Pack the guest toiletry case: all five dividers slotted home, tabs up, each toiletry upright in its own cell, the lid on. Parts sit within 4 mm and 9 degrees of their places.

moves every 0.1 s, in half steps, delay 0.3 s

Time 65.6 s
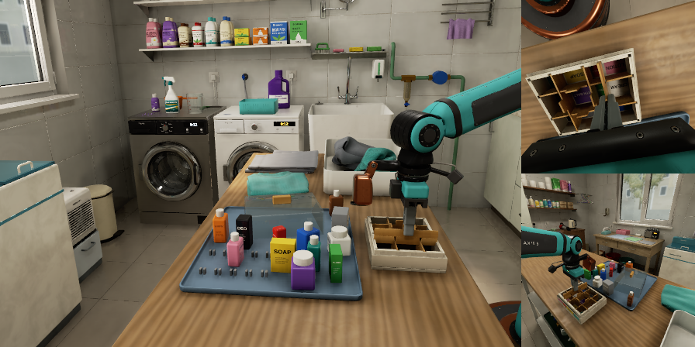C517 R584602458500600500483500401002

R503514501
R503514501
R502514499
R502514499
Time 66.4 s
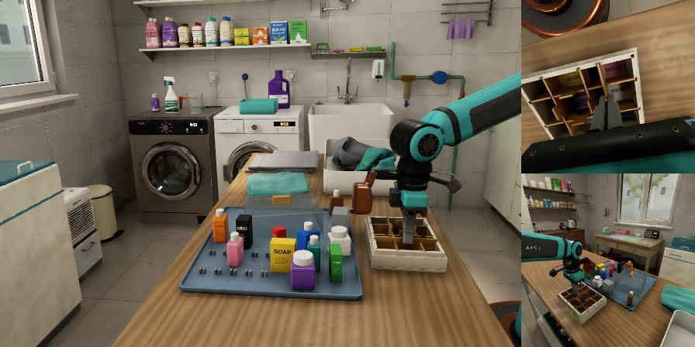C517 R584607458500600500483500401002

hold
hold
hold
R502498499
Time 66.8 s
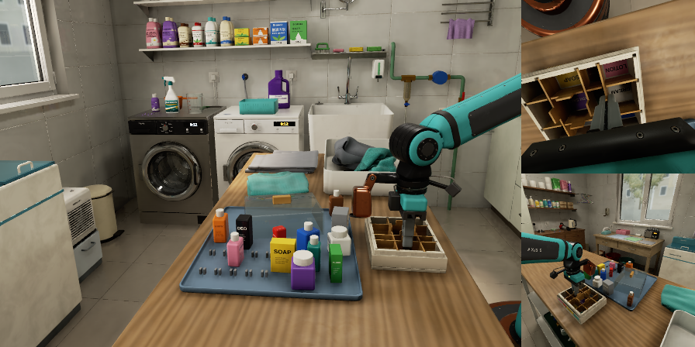C517 R584609458500600500483500401002

hold
hold
hold
R503498501500500500510
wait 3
R502494499
R502484499
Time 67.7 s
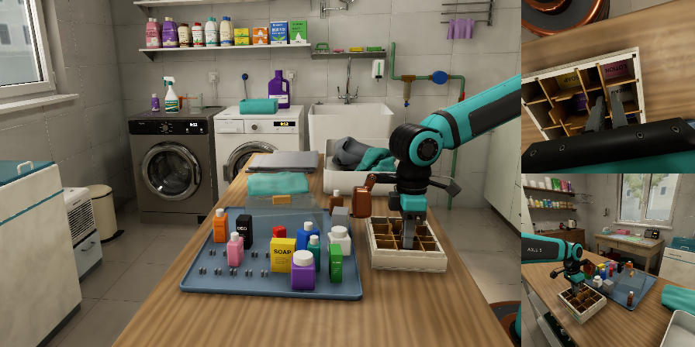C517 R584609458500600500483500401012

R502466499
R503440501
R496416499498500501514
R475394489500498500500
R445390476500496500540
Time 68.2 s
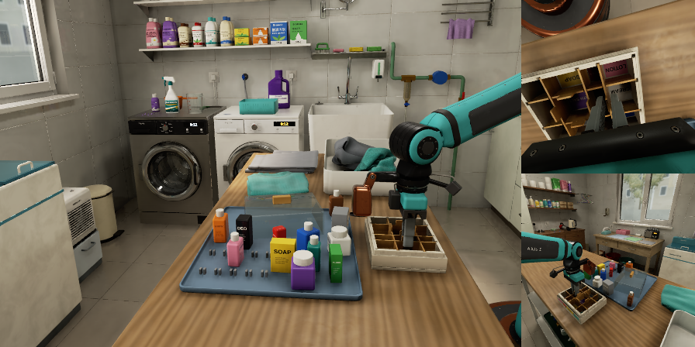C517 R584608458500600500483500401012

R408408459500494500500
R378434446500492500515
R360462438500492500500
R350484433500492500500
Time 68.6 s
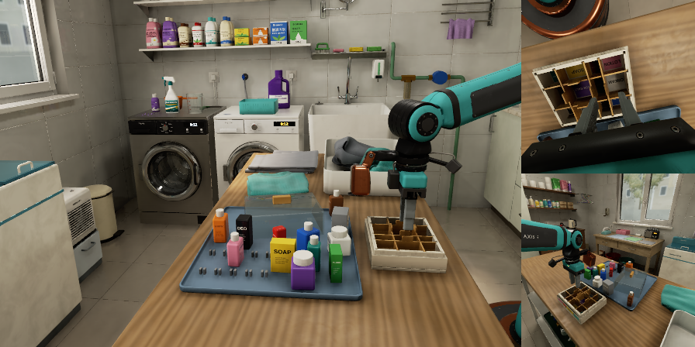C517 R581594457500600500484500401047

R353500434500492500500
R360512438500492500500
R388524449499492503500
R416530463
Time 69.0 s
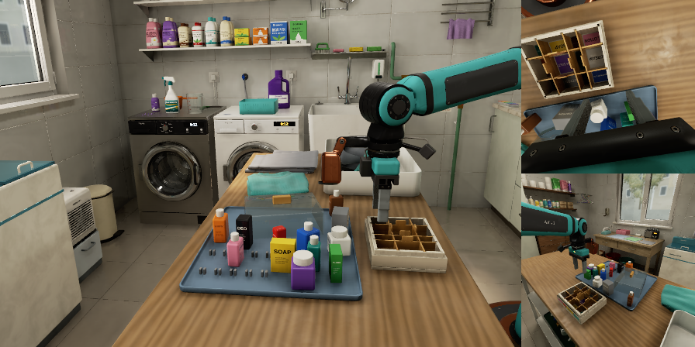C517 R562586449500600500488500401062

R451528479
R475520489
R490512495500500500500
hold
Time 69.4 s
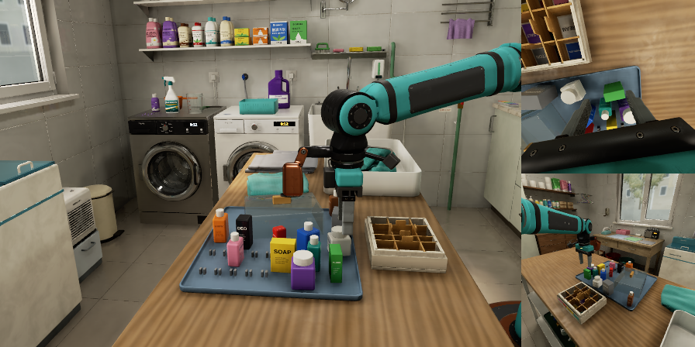C517 R543589440500600500492500400062

R500500500
hold
hold
R503510501
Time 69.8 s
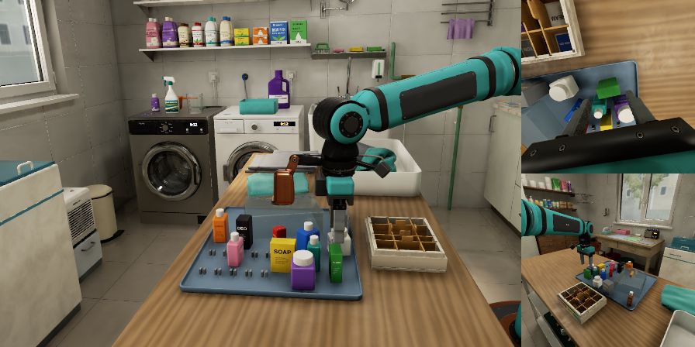C517 R540592438500600500493500400062

R503524501
R503546501
R503560501
R503560501
R503550501
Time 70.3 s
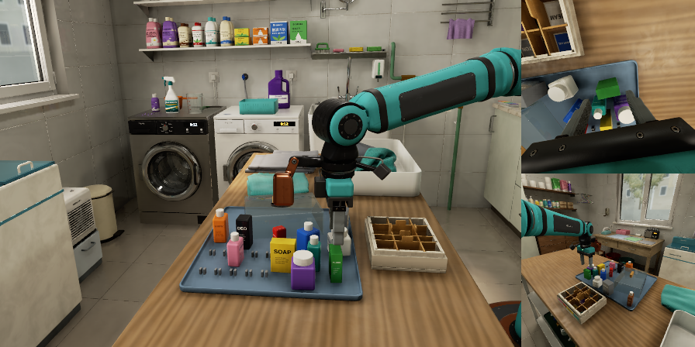C517 R540593438500600500493500400062

R503532501
hold
hold
R503500501500500500477
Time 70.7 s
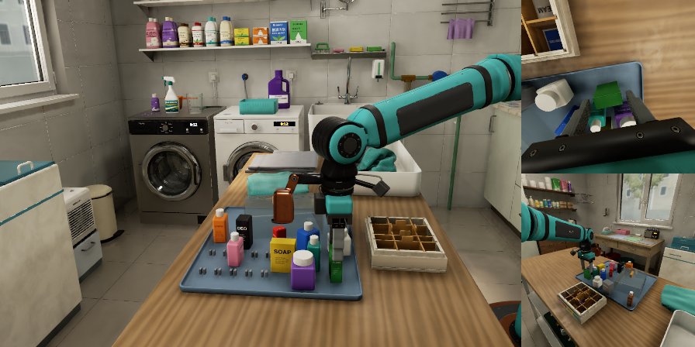C517 R540602438500600500492500400062

hold
hold
hold
hold
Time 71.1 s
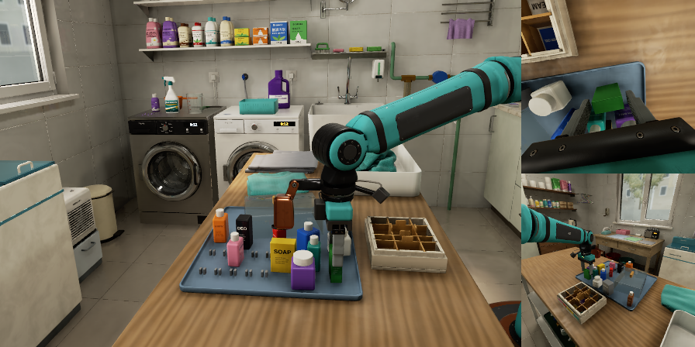C517 R540605438500600500492500400059

hold
R503482501500500500490
R503462501
R503428501
R505396502500498500500
R518370511500492500500
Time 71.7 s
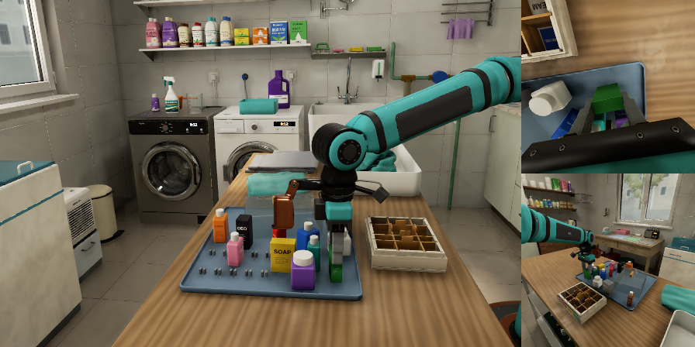C517 R540604438500600500492500400046

R536360519500478500500
R562384534500454500500
R584420543500430500500
R598458551500410500500
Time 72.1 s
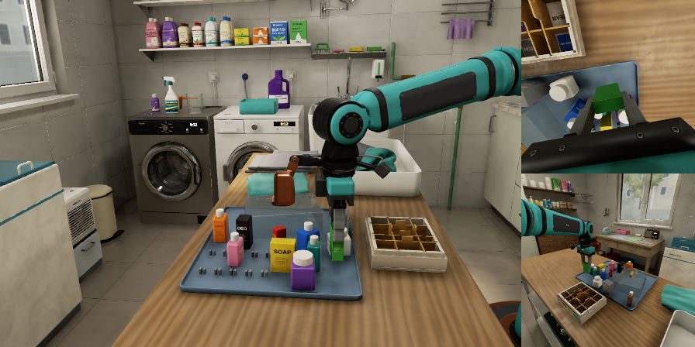C517 R541589439500600500494500400046

R605478553500402500500
R605488555500398500500
R607496554500396500500
R607502554500396500500
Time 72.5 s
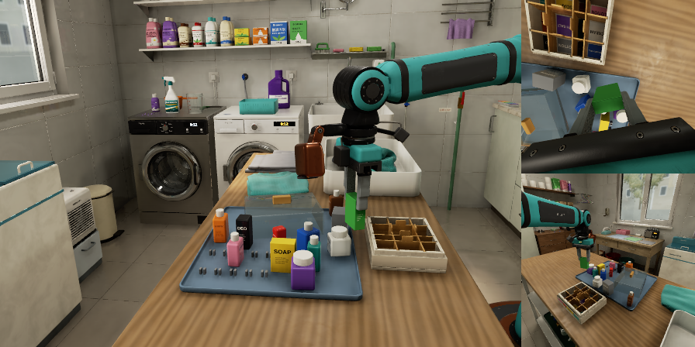C517 R552577445500600500529500404046

R608508556500396500500
R605518555502398499500
R600530553502402499500
R582550542502424499500
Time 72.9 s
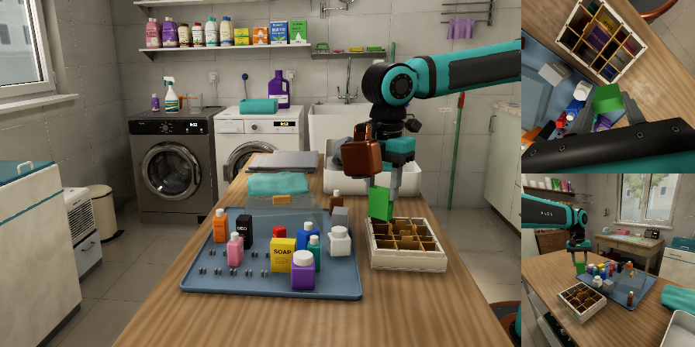C517 R568577453499600500574500433046

R559564531501448497500
R534560518499472498500
R518544509
R508524504
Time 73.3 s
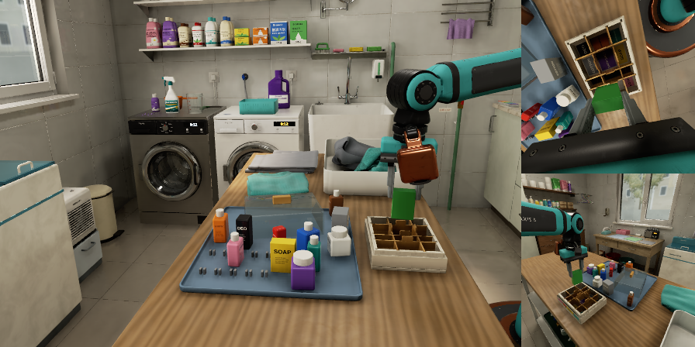C517 R582582461499600500597501475046

hold
hold
hold
R502498499
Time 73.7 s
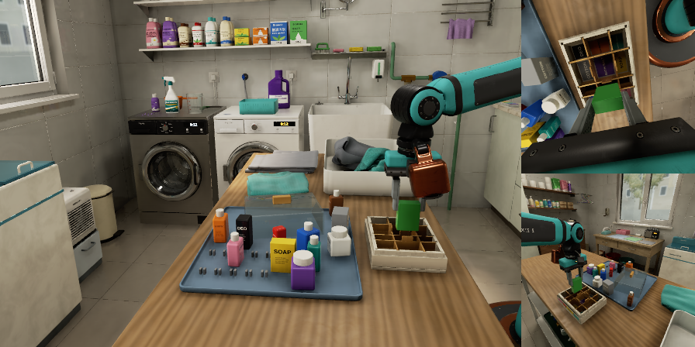C517 R585589462500600500599500483046

hold
R502500499
R502510499
R501522497
R501532497
R502538499
R503540501
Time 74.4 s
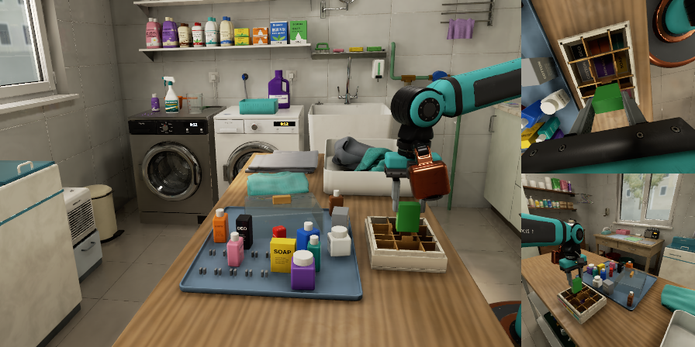C517 R585590462500600500599500483046

R503538501
R503538501
R502536499
R502534499
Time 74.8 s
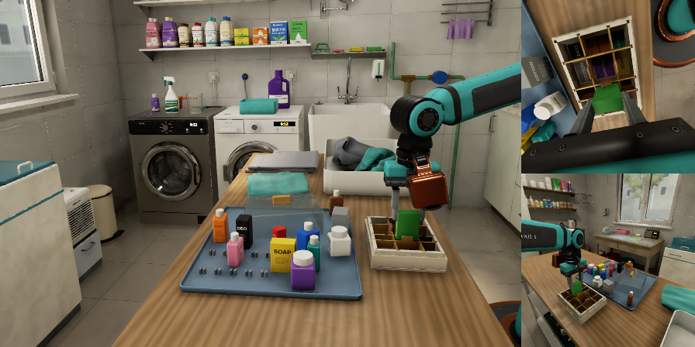C517 R585595462500600500599500483046

R502528499
R503518501
hold
hold
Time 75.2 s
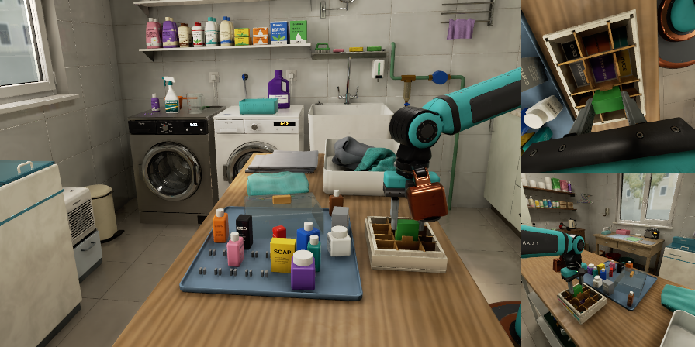C517 R585601462500600500599500483046

hold
R502500499501500502511
hold
hold
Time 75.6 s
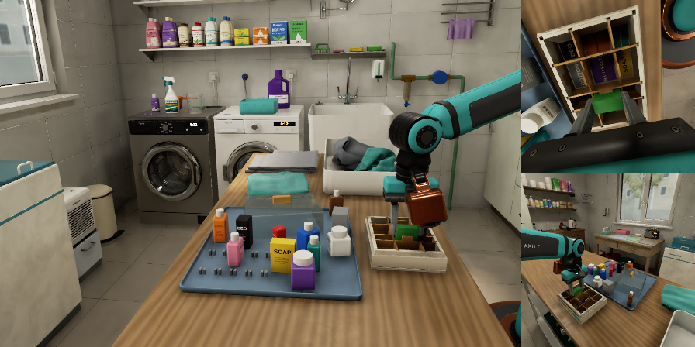C517 R585604462500600500599500483046

hold
R503494501
R503484501
R501466502
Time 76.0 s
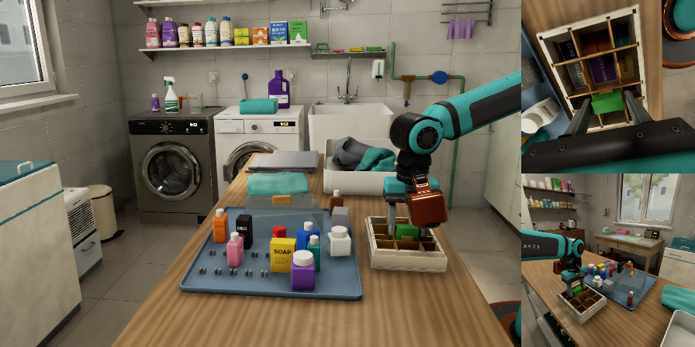C517 R585604462499600500599501483057

R494438502499502498500
R480416503499508498493
R441410505499524498500
R398420509500542500485
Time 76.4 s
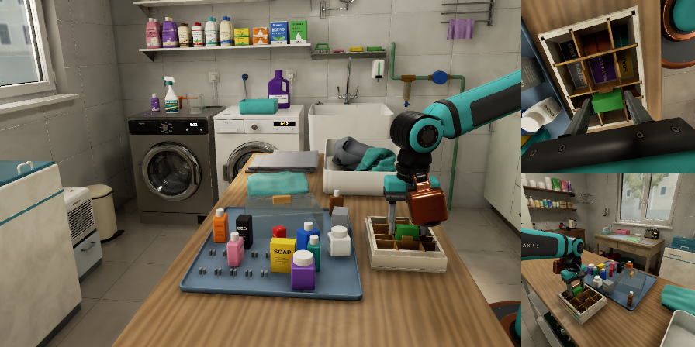C517 R585603462499600500599501483057

R359442514500556500500
R337464517500566500496
R327480519500572500500
R322490518501574502500
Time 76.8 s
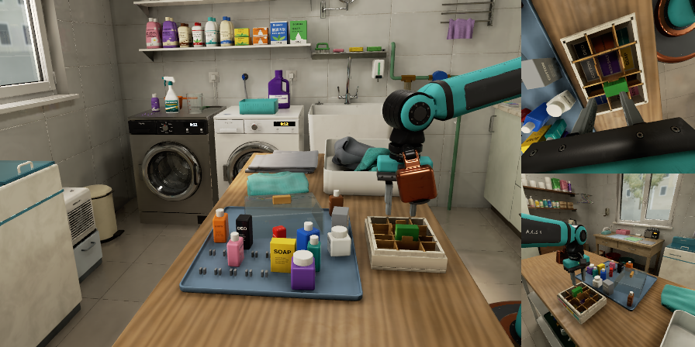C517 R578590463500600500597500475041

R320496519501574502500
R322500518501574502500
R327506519501572502500
R335514518501566502500
